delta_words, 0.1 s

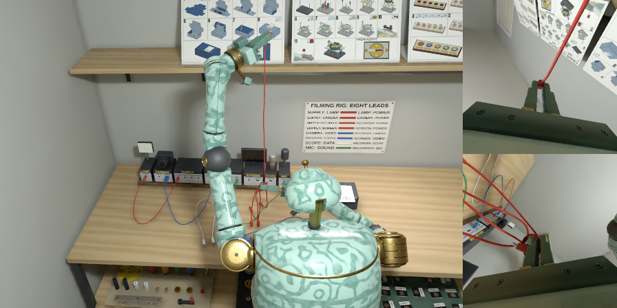R 82 1010 1227, -98 -6 18, -11 -57 -81, 6. L 94 413 1262, 77 -29 57, -57 11 82, 11. Base. Camera 1262, -3 57 82, 100 4 0

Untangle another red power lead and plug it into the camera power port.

R down 1 tipaway 0 open 1 L left 1 up 5 tipaway 0 close 11 B500500500
